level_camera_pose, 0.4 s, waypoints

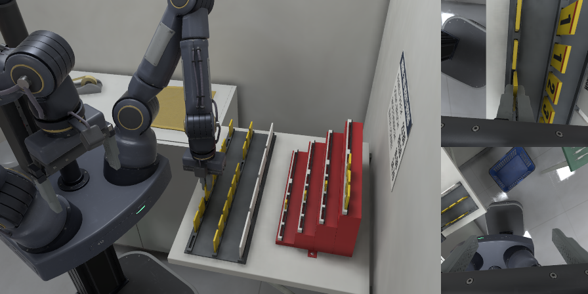R -251 502 496, 0 100 0, -64 0 -77, 110. L -90 903 859, 0 100 0, 97 0 -25, 4. Base. Camera 978, -4 66 75, 100 6 0
R437625374500600500436500423110 L478726465500600500597500475004 B500500500

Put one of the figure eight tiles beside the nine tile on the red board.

L510702465500600500597500475000
